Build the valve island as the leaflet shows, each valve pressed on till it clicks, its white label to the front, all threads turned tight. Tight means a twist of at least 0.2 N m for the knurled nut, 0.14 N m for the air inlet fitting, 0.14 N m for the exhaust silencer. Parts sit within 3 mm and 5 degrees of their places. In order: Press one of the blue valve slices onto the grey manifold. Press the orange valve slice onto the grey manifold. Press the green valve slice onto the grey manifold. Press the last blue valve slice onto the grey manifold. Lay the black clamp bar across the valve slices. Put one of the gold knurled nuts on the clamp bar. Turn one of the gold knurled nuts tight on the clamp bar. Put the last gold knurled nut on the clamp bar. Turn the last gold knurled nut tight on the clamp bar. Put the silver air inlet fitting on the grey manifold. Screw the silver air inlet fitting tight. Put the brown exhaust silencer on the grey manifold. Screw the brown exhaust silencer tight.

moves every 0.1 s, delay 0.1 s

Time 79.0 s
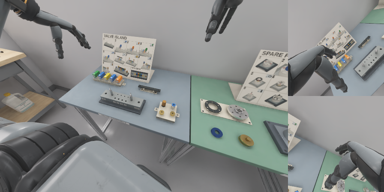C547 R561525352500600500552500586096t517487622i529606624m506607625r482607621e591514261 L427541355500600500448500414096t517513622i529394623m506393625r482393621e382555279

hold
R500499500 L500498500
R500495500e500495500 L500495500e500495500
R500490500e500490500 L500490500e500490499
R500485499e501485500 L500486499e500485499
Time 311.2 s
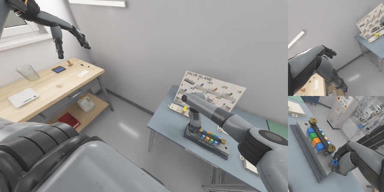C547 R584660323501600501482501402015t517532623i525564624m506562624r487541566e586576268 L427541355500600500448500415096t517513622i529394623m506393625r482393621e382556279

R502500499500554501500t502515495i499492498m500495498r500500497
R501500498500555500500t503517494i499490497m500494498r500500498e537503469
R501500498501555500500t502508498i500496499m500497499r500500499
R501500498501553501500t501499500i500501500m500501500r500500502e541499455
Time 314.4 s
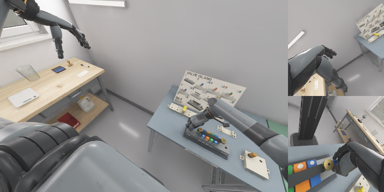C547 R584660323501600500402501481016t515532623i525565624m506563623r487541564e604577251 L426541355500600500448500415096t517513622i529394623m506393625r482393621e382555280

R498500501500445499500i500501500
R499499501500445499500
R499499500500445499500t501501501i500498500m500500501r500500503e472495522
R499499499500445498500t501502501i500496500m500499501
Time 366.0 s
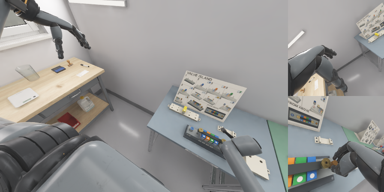C547 R631658292500600500591500541018t516530623i525565624m506563624r487541563e594607191 L427541355500600500448500415096t517513622i529394623m506393625r482393621e382555279

R500499501500441501500
R500500502500446501500t500498500m500501500
R501499501501454501500
R502499499501460501500t500499500m500501500r500500502
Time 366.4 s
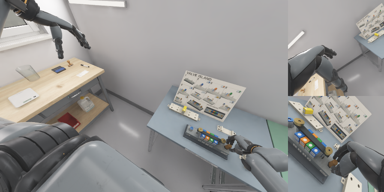C547 R631658292501600499529501596023t516528623i525567624m506567624r487541563e609587183 L426541355500600500448500415096t517513622i529394623m506393625r482393621e382555279

R502498499501467501500t501498501i500501501m500501501r500500503
R501498500501482501500i500501500
R500499501500494501500r500500502
hold
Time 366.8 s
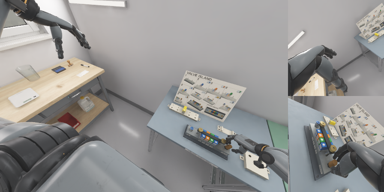C547 R631658292501600500484500599026t517526623i525568625m506568625r487541565e616575188 L426541355500600500448500415096t517513622i529394623m506393625r482393621e382555279

hold
Rt500504500i500497500m500496500
Rt500505500i500496500m500495500
Rt500505500m500495500
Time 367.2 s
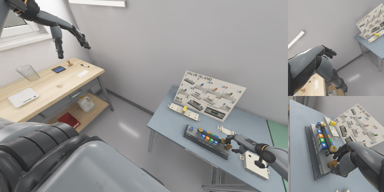C547 R631658292500600500484500599025t517526624i525568624m506567625r487541566e616575189 L426541355500600500448500415096t517513622i529394623m506393625r482393621e382555279

R500500501500502500500t500505500i500496500m500496500
R499500500500515500500i500496500e491515489
R499500500500530500500t501512496i500495498m500495497r500500499
R498500500500538500500t503523491i499491496m500491495r500500497e477536483
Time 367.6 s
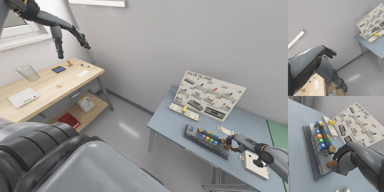C547 R631658292500600499492501600016t517530624i525563625m506561625r487541566e615577187 L426541355500600500448500415096t517513622i529394623m506393625r482393621e382555279

R498500500500545500500t504524490i499490496m500489495
R499499501501553500500i499489497r500500497
R499499501500558499500t504525490i499487496m500487495r500500497
R499499502500560499500t503521492i499489497m500489496
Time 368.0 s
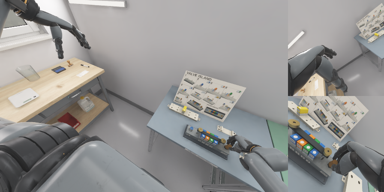C547 R631658292499600500554501584012t516534623i525563624m506561624r487541563e603596183 L426541355500600500448500415096t517513622i529394623m506393625r482393621e382555280

R500500502500560499500t501509497i500495498m500496498r500500501e470538542
R500499502500557500500t500500499i500501500m500501500
R500499501499521500500t500499500i500502500m500502500
R500499500499474500500t501499500i500502500m500502500e513487479
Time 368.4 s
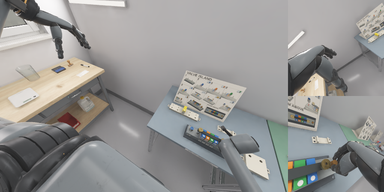C547 R631658292499600501599501513014t516532623i525563624m506561624r487541563e590612198 L427541355500600500448500414096t517513622i529394623m506393625r482393621e382555279

R500500499500447500500t501499500i500503500m500502500
R500500498501440500500t500498500i500504500m500503500e531461459
R500499499501440500500t500498500i500501500m500503500
R500499500501442500500t500499500i500501500m500499500r500500504
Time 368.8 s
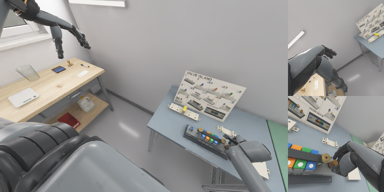C547 R631658292500600499575501566019t516530623i525567624m506564624r487541563e598603187 L427541355500600500448500415096t517513622i529394623m506393625r482393621e382555280

R501499501501449501500t501503500i500497500m500495500
R502498501501457501500t500503501i500497501
R502499499500462501500t500503501m500501500
R502499499501480501500t500498500i500496500e509486509
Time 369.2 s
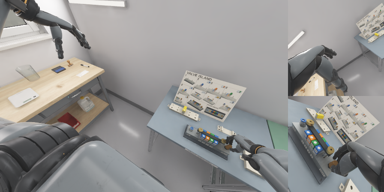C547 R631658292500600499510501600018t517530623i525565624m506562625r487541567e612582184 L426541355500600500448500415096t517513622i529394623m506393625r482393621e382555279

R500499500501510501500t501506498i500497499m500496499r500500499e492513494
R498500499500531501500t502520493i499492497m500489496r500500497
R498499500500542500500t503529489i499488495m500485494
R499499501500550499500t504528488i499486495m500485493r500500497
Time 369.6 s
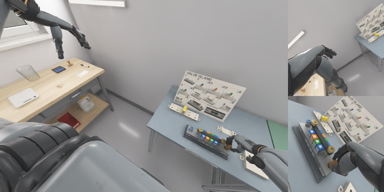C547 R631658292499600500513500599014t516532623i525563624m506561624r487541566e611583184 L426541355500600500448500415096t517513622i529394623m506393625r482393621e382556279

R499499501500557499500t504526489m500486493r500500497
R500499501500560500500t504524490i499488496m500486494r500500497
R500499501500560500500t502514496i499493498m500492497r500500499
R500499502499560499500t500501500i500499500m500499500r500500502e472533549
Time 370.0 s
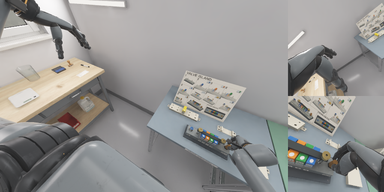C547 R631658292499600500580501560012t516534623i525563624m506561624r487541562e596605187 L426541355500600500448500414096t517513622i529394623m506393625r482393621e382556279

R500499501499538499500t500499500i500501500m500501500
R500499500499492500500t500499500i500502500m500502500
R500500500500456500500t500499500i500502500m500502500
R500499498501442500500t500498500i500503500m500502500e530466457
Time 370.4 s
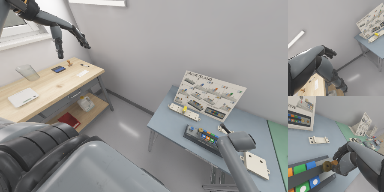C547 R631658292499600500598501520016t516531623i525564624m506563625r487541564e590612196 L427541355500600500448500414096t517513622i529394623m506393625r482393621e382555278

R501499498501440500500t500497499m500504499
R500499500500441500500i500501500
R500500501500445501500t501504500i500496500m500496500r500499503
R501499501501453501500t501503501m500496501
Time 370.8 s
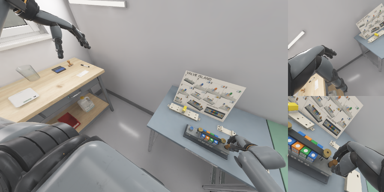C547 R630658292500600499549501587022t516528623i525567624m506567624r487541564e603595184 L426541355500600500448500415096t517513622i529394623m506393625r482393621e382555280

R503498500501459501500t500503501i500496500m500496500
R502498499501471501500t500501500i500501500m500499500
R501498500501500501500t501515495i500494498m500493497r500501498e498503499
R500500500500526500500t503528488i499487495m500488494r500500497e484526488
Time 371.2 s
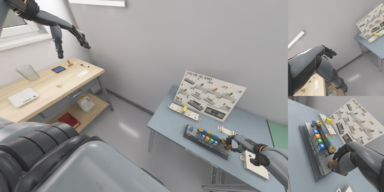C547 R631658292500600500492500600017t517530624i525564625m506563625r487540567e614578187 L426541355500600500448500415096t517513622i529394623m506393625r482393621e382555279

R498500500500540500500t504529487i499485495m500487494r500500497
R498499501500548500500i499484495m500487494r500500497
R499499502500555500500t504527489r500500497
R499499502500559500500t504525490i499485495r500500497
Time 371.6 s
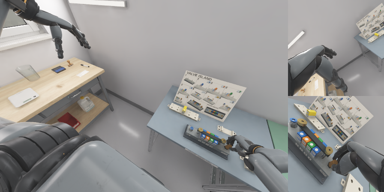C547 R631658292499600499541501591012t516534622i525563624m506561624r487540563e605593183 L426541355500600500448500415096t517513622i529394623m506393625r482393621e382555280

R500500501500560499500t503518494i499490497m500491497r500500499
R500500502500560499500t501505498i500497499m500498499r500500501
R500499501499549500500t500500499i500501500m500501500r500500502
R500500501499507500500t500500499i500502500m500502500e499501508
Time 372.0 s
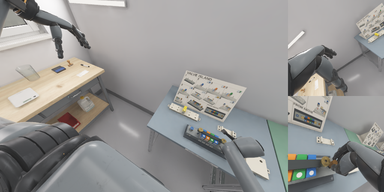C547 R631658292499600501596500527013t516532623i525563624m506560624r487540561e590612195 L427541355500600500448500415096t517513622i529394623m506393625r482393621e382555279

R500500500500465500500t501499500i500502500m500502500
R500499498501444500500t501499500i500503500m500502500
R500499498501440500500t500496500i500504500m500505500r500500501e533461462
R501499500501442500500t500495501r500500502
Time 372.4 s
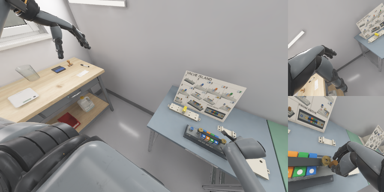C547 R631658292499600500585501553018t516530623i525565624m506564624r487540562e593607189 L426541355500600500448500415096t517513622i529394623m506393625r482393621e382555279

R501499501500445500500t501500501i500498500m500498500r500500504
R501499502501452501500t501504501i500496500
R502499501501458501500i500496500m500496500
R502498499501463501500t500504500i500496500m500496500
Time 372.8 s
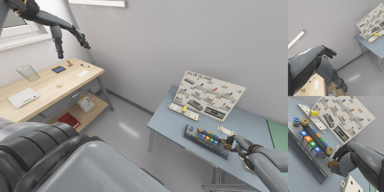C547 R630658292500600499521501598020t517529624i525566624m506564624r487540566e609587183 L426541355500600500448500415096t517513622i529394623m506393625r482393621e382555279

R502498499501488501500t500504499i500499500m500499500e504494504
R500499500500518501500t502518494i499492498m500493497r500500498
R498500500499535500500t503529488i499486495m500488494r500500497e478533487
R498499501500545500500t504526489r500500497
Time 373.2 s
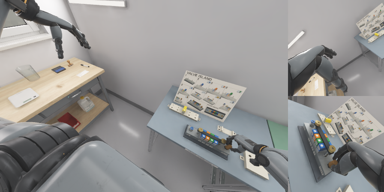C547 R631658292500600500503500600014t516533623i525564625m506562624r487540566e612582185 L426541355500600500448500415096t517513622i529394623m506393625r482393621e382555279

R499499502501553500500t504524491m500488495r500500497
R499499502500558499500t504522492r500500497
R500499502500560499500t504519493i499489496m500490496
R500500502500560500500t502509497i500495498m500495498r500501500e468537542
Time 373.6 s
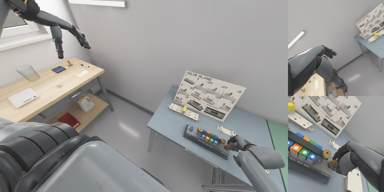C547 R631658292499600500569501572012t516534623i525563624m506561624r487540562e597603185 L426541355500600500448500415096t517513622i529394623m506393625r482393621e382555280

R500499502499559500500t499500500i500501500m500501500r500500502
R500499501499526499500t499500500i500501500m500502500
R500499501500478499500t500499500i500502500m500502500
R501500499500449500500t501499500i500502500m500502500e526474458
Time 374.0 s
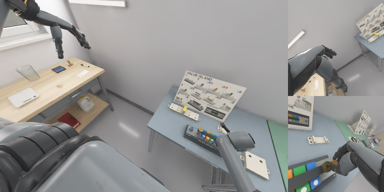C547 R631658292499600500599501511016t515532623i525564624m506563624r487540563e587614199 L427541355500600500448500414096t517513622i529394623m506393625r482393621e382555279

R501500498500441500500t500497499i500504500m500504499
R501499499501441500500t500495500m500504500r500500502
R500499501501444501500t501495500r500500503
R500499502501448501500
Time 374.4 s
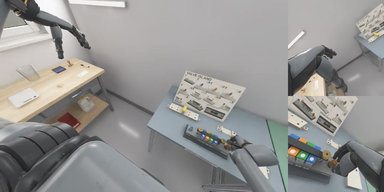C547 R631658292500600499561500579023t516528623i525568624m506567624r487540564e598601185 L426541355500600500448500415096t517513622i529394623m506393625r482393621e382556280

R501499501501454501500
R503498499501459501500r500500501
R503498499501470500500
R501498501501485500500m500501500
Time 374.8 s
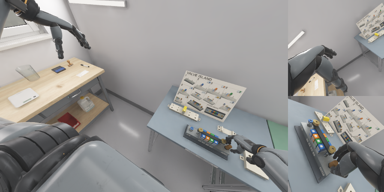C547 R631658292500600499496501600026t517525623i525568624m506568624r487540566e613581186 L426541355500600500448500415096t517513622i529394623m506393625r482393621e382555279

R499499501500496501500
hold
R500499500
hold
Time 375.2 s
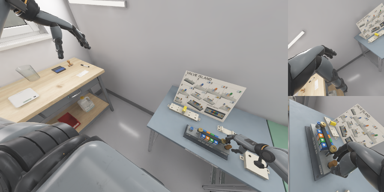C547 R631658292500600500484500599027t517525623i525568624m506569624r487540567e614579188 L426541355500600500448500415096t517513622i529394623m506393625r482393621e382556279

Rt500504500i500496500m500496500
hold
Rm500496500
Rt500503500i500496500m500496500
R500500499500509500500t500503500m500496500e495508494
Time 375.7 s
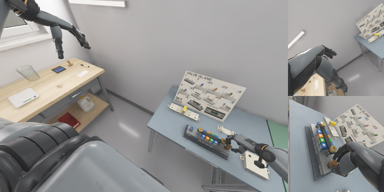C547 R631658292500600500484500599020t517529623i525565624m506565624r487540567e614579188 L426541355500600500448500415096t517513622i529394623m506393625r482393621e382555279

R500501499499525500500i500497500e486521486
R499501499499536500500t500505499m500498499
R498500500500544500500t502518494i499491497m500492496r500500498
R499500500500552499500t504529487i499485494m500486493r500500497
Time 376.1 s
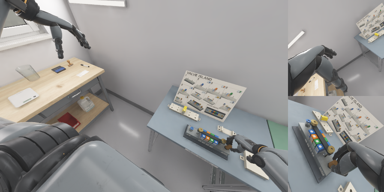C547 R631658292499600499514501599015t516531623i525563625m506562624r487540567e609586184 L427541355500600500448500415096t517513622i529394623m506393625r482393621e382555279

R500500500500557499500t504527488i499485494r500500497
R500500501500559499500t504526489i499485494m500485493r500500497
R500500501500560499500t502513496i499492498m500492497r500500499
R501500501499561499500t500499500i500500501m500501500r500500502
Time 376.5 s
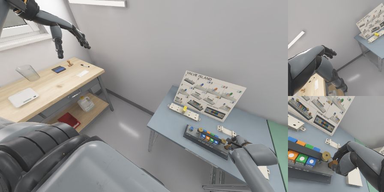C547 R631658292499600500581501559012t516534622i525562624m506561624r487540563e594607188 L427541355500600500448500415096t517513622i529394623m506393625r482393621e382555279

R500500500499534499500i500501500
R500500499499487500500t500499500i500502500m500502500
R501500498500453500500t500499500i500502500m500502500e523477460
R501500498501441500500t500498500i500503500m500503500
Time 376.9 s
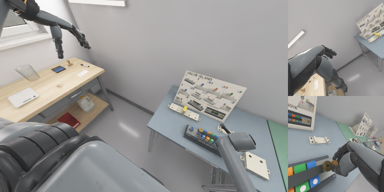C547 R631658292499600500598501522016t516531623i525564625m506563624r487540565e587614196 L427541355500600500448500415096t517513622i529394623m506393625r482393621e382555278

R500500498501441500500t500498500m500503500
R500500500501443501500
R500499502500446501500t501503501i500499500m500496501r500500502
R501498501501453500500i500499500
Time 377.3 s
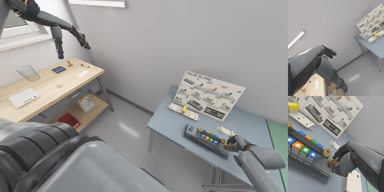C547 R630659292500600499548501588022t516529623i525567625m506566624r487540565e601598184 L426541355500600500448500415096t517513622i529394623m506393625r482393621e382556280

R502499500501459501500t500504500m500495500
R502499499501473501500t501506498i500495499m500497498e516478512
R501498500501503501500t502518494i499490497m500492496r500500497e496507498
R499499500500528501500t502524491i499487496m500490495e481528488
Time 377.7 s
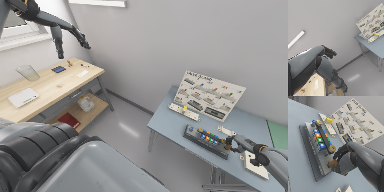C547 R631658292500600500492500600015t517532623i525565625m506562625r487540567e613582186 L426541355500600500448500415096t517513622i529394623m506393625r482393621e382556279

R498499501500542500500t502519493i499490497m500492497r500500497
R498499501500551499500t503521492i499488497m500491496r500500497
R499499501500556499500t504524490i499487496m500490495r500500497
R499499502500559500500t504522491i499487496r500500497
